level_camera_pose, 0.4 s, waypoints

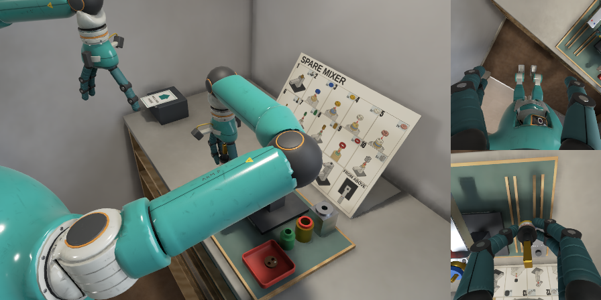R -16 610 717, 0 100 0, -50 0 87, 21, tips 0 -19 146, 12 18 146, -12 19 147. L -289 433 754, 0 100 0, 89 0 -45, 126, tips 0 75 145, 12 -74 147, -12 -74 147. Base. Camera 714, -2 62 78, 100 3 0
R496652429500600500450500587021t500500500i500500500m500500500 L428608439500600500589500455126t500500500i500500500m500500500 B500500500

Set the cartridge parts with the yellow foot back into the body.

R511639419500600500451501587005t500511496i500492498m500491497 L428608438
